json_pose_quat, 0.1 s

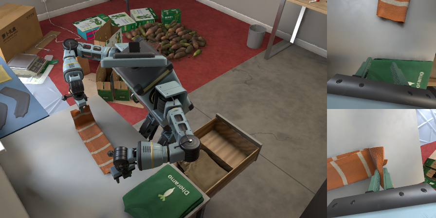R 406 -199 289, 0 -13 -99, -2 -99 13, 11. L 423 414 320, -6 -15 -99, -100 2 6, 55. Base. Camera 741 1213 1558, -42 -61 -68, -83 55 2
{"right": {"position": [0.406, -0.199, 0.289], "rotation": [0.065, 0.998, -0.008, 0.001], "gripper": 0.011}, "left": {"position": [0.423, 0.414, 0.320], "rotation": [0.073, 0.699, -0.711, 0.032], "gripper": 0.055}, "base": [0.000, 0.000, 0.000]}

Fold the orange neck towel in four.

{"right": {"position": [0.406, -0.192, 0.291], "gripper": 0.006}}
